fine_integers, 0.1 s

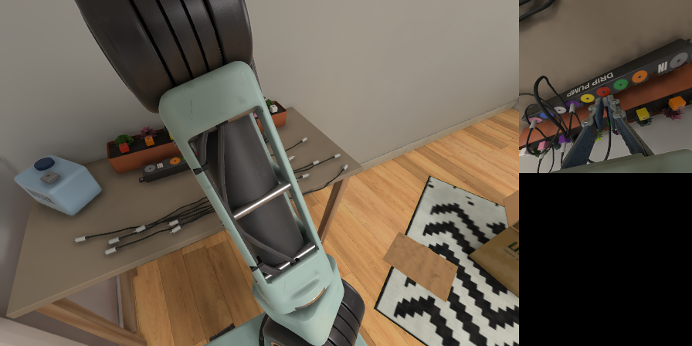R 625 20 865, 54 -10 -84, 18 98 0, 11. Base. Camera -7 100 1348, 63 -30 -71, -43 -90 0
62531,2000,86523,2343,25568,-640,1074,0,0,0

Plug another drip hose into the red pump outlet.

62397,1953,86123,2352,25573,-641,0,8,0,0
